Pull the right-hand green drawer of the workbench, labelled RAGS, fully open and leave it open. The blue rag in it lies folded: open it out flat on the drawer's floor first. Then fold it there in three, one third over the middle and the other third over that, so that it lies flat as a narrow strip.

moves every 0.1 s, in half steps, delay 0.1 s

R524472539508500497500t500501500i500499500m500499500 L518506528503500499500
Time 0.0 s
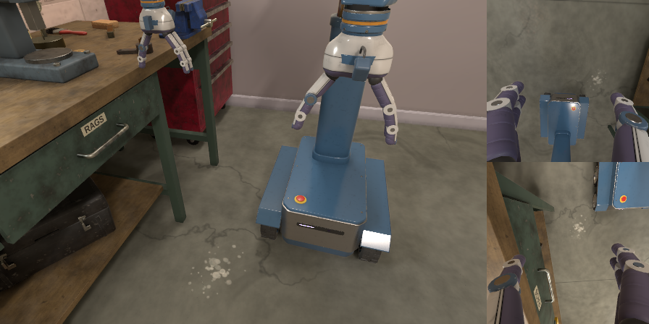C536 R442564464500600500595500470126t500425646i512574647m488574647e453461535 L540559361499600495404500529126t500575645i512426647m488426647e586457421

R493460534506486505500t500512500i500488500m500488500e492450465 L524512539
R485454517498490510500e498488495 L537504526503502499500
R497474530497510503500t500510499i500490499m500490499e496458476 L540500518
R489476534498498504500t500507499i500490499m500490499e498490495 L529504524
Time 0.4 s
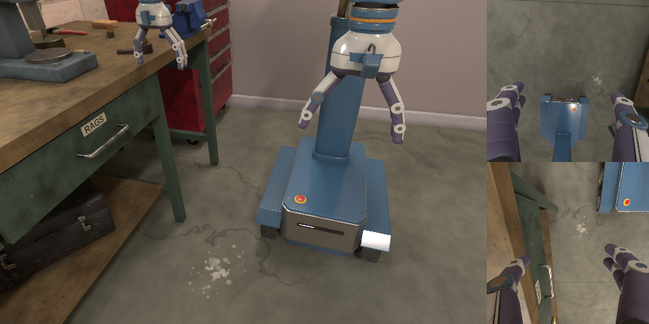C536 R441561462497600501596503473109t500436646i512562647m488562647e453461535 L543560362498600496404500529126t500575645i512426647m488426647e586453421

R516484538502502496500t500506500i500489500m500489500e495460473
R538498542502506490500t500506500i500488500m500488500e488422435
R539500544t500506500i500488500m500488500e490426436
R516486532t500507500i500488500m500488500e495450454
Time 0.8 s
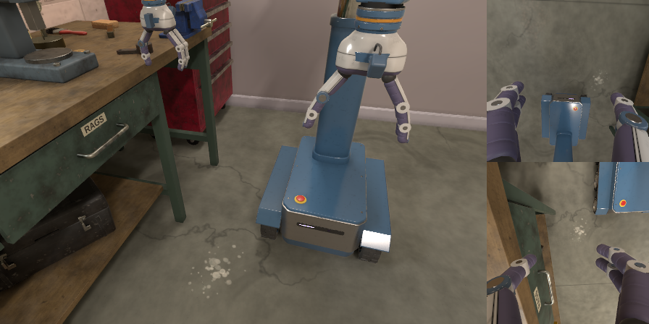C536 R444564465501600504595500470085t500445646i512547647m488547647e453457532 L544560362499600496404500530126t500575645i512426647m488426647e586452421

Rt500508500i500488500m500488500e495452454
Rt500509500i500488500m500488500e495452454
Rt500509500i500488500m500488500e495452454
Rt500509500i500495500m500495500e495454454
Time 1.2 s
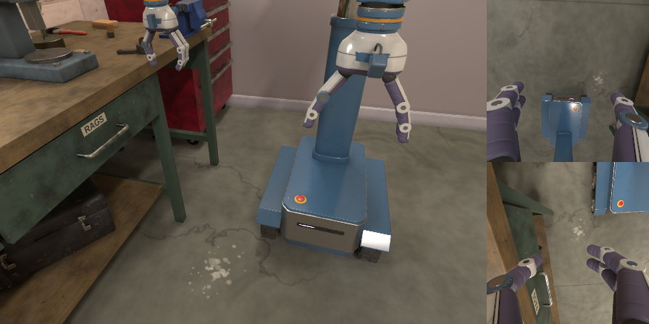C536 R445563465501600504595500470064t500454646i512535647m488535647e453457533 L544560363499600496404500529126t500575645i512426647m488426647e586452421

Rt500509500i500495500m500495500e495454454
Rt500512500e495452454
Rt500501500i500498500m500498500e495452454 L509500519
Rt500510498i500491498m500491498e495454454
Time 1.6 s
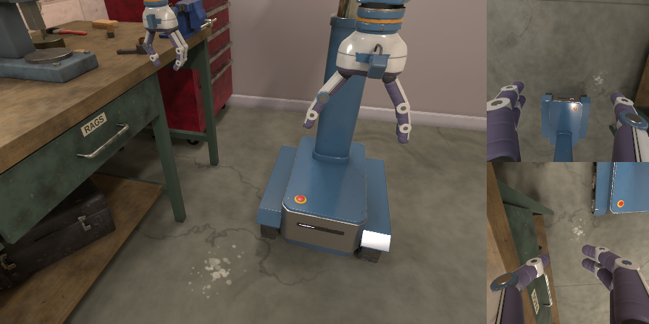C536 R445563465501600504595500470046t500466646i512529647m488529647e453457532 L544560362499600496404500529126t500575645i512426647m488426647e586452421

Rt500505500i500499500m500499500e495454454
Rt500511498i500494499m500494499e495454454
Rt500501500i500502500m500502500e495454454
Rt500508498i500495499m500495499e495454454
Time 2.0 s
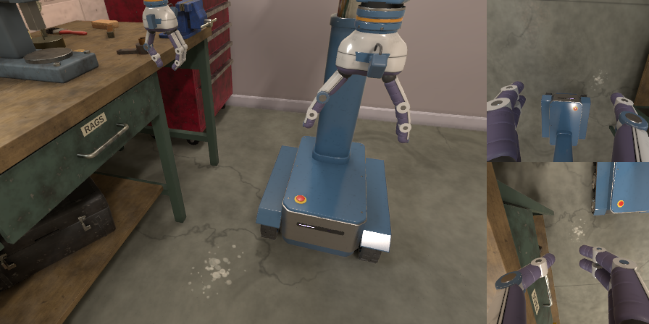C536 R445563465501600504595500470033t500474644i512524646m488524646e453457532 L544560362499600496404500529126t500575645i512426647m488426647e586451421

R503488523503500499500t500497501i500504501m500504501
R503498523e493426404 L510512518e512568488
R504514520e498468427 L508530517e512584488
R504528520e499502445 L506546516e512600488
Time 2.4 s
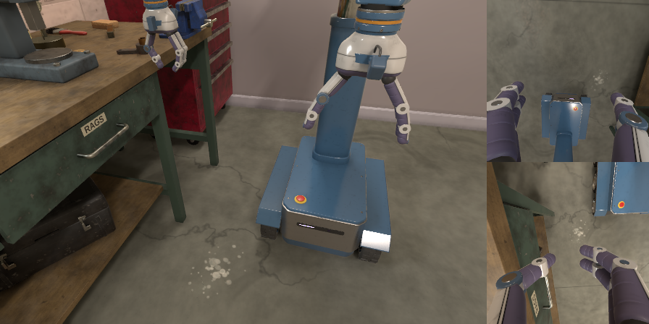C536 R445566465501600505595500470038t500472645i512527647m488527647e452454527 L545563363499600496404500529126t500575645i512426647m488426647e586454421

R501534522e499504440 L504546515500500500500e512606488
R503532523e500508447 L505544513e512602488
R503520521500500500500e499498449 L505530513e512588488
R503504521 L507516514
